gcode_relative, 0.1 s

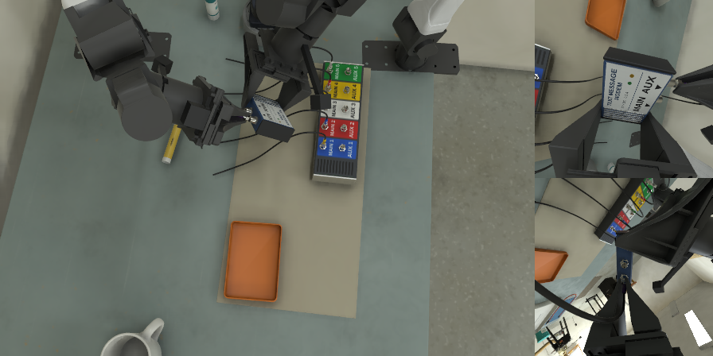R 306 -25 226, 2 84 -55, -77 36 52, 8. L 265 5 166, 38 -50 -78, -1 -85 53, 60. Camera 614 36 929, -29 -2 -96, -5 100 -1

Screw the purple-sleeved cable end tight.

T1 G91 G1 X-0.3 Y0.2 Z0.5 A-0.4 B10.9 C-7.3 S3.0
T2 G91 G1 X-0.2 Y-0.4 Z0.1 A0.0 B0.0 C0.0 S49.5
